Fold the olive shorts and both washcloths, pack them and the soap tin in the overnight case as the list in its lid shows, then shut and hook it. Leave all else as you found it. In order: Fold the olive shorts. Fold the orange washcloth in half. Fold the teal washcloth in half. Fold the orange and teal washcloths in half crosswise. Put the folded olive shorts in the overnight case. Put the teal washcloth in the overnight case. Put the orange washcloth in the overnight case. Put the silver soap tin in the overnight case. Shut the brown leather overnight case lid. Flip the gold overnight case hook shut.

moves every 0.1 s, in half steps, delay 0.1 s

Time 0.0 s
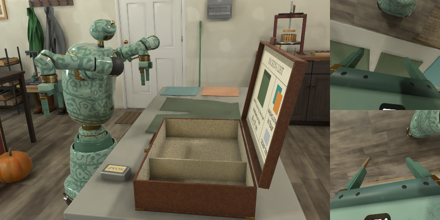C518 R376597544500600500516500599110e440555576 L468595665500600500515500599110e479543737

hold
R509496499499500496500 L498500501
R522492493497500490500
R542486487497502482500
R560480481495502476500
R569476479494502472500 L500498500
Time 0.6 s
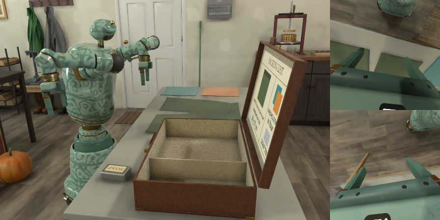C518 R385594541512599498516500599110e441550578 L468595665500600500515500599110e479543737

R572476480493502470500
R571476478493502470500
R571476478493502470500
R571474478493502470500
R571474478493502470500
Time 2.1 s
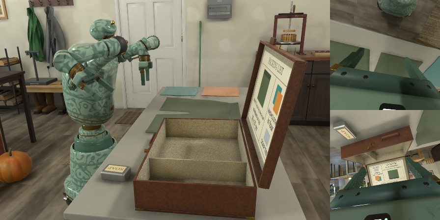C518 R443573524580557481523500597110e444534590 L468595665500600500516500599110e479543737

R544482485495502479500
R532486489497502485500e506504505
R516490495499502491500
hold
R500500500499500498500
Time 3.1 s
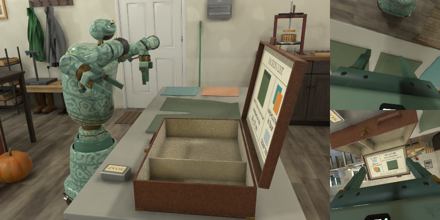C518 R450570521586547479524500597110e446536591 L469595666499600500511500599065e480544738

L538508522495470504500
L545508524494466505500
L547508523494464505500
L547508523494464505500
L546508526496464505500
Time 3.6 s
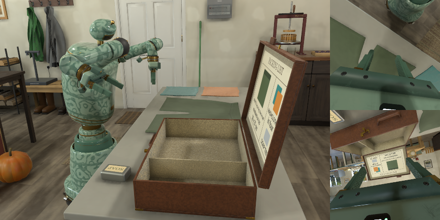C518 R451570521586547479524500597110e446536591 L481598672496600493480506598060e482549748

L546508526496464505500
L548508525494464505500
L547508523494466505500
L545508524495466504500
L546508526495464504500
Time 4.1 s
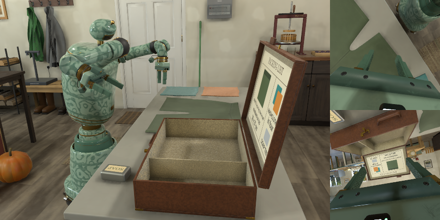C518 R451570521586547479524500597110e446536591 L494600679494599487448508585060e483553756

L548508525495464504500
L548508525495464504500
L545508524495464504500
L547508523494466505500
L548508525494466505500
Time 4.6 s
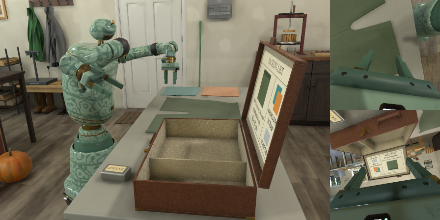C518 R451570521586547479524500597110e446536591 L508602685495598480423509563060e483558763

L548508525495464504500e500522517
L548508525495464504500
L548508525495464504500
L548506525495464504500
L548508525495464504500
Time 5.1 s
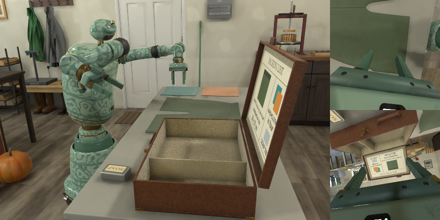C518 R451570521586547479524500597110e446536591 L521605692499597474406508532060e483562767

L548510525494466505500
L548508525494466505500
L548508525495464504500
L548508525495464504500
L548508525495464504500
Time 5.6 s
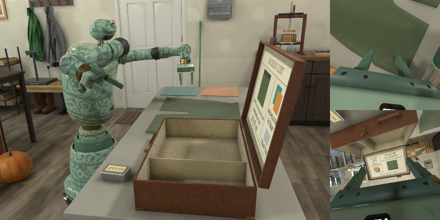C518 R451570521586547479524500597110e446536591 L534607699504595469400504499060e483566768

L545506524495466504500
L540506520497472502500
L532506516496478501500
L521504512497482500500
L513500508498488501500
